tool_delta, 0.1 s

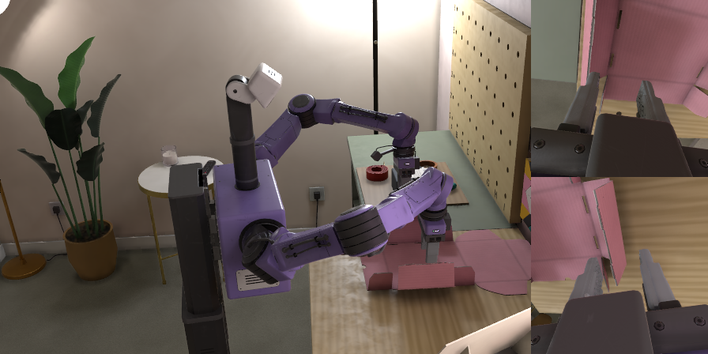R 354 888 1376, 0 99 15, -1 15 -99, 44. L 359 887 1714, 0 99 -15, -1 -15 -99, 44. Base. Camera 1063, -4 42 91, 100 8 0

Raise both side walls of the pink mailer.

R498523504496500501500 L504424496504499502500 B500500500
